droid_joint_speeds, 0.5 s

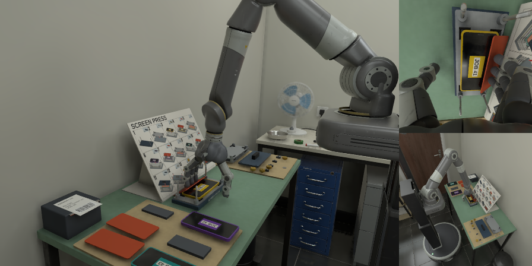R joints -24 45 -11 121 32 13 -20, 511 104 44, 9 0 -100, 100 -3 9, 120, tips 0 -73 176, 30 71 178, 0 71 178, -30 71 178. Torso joints 877. Base. Camera 89 968 481, 46 -85 -24, -88 -48 2

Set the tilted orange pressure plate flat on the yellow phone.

[0.01, -0.03, 0.04, 0.08, 0.03, -0.06, 0.01, 0.22, 0.000, 0.000, 0.000, 0.000, 0.000, 0.000, 0.000, 0.000, 0.000, 0.000, 0.000, 0.000, 0.000, 0.000, 0.000, 0.000]
